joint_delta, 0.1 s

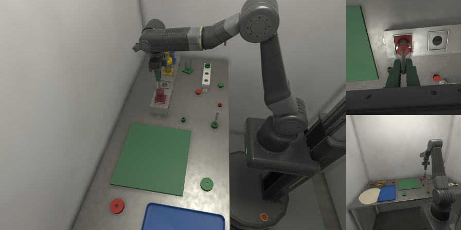R joints 6 39 62 0 79 -6, 629 -127 219, 0 0 -100, 0 -100 0, 9. Torso joints 466. Base. Camera 433 556 824, 12 -61 -78, -99 -17 -2

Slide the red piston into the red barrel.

R501509517500474499491 B500500500
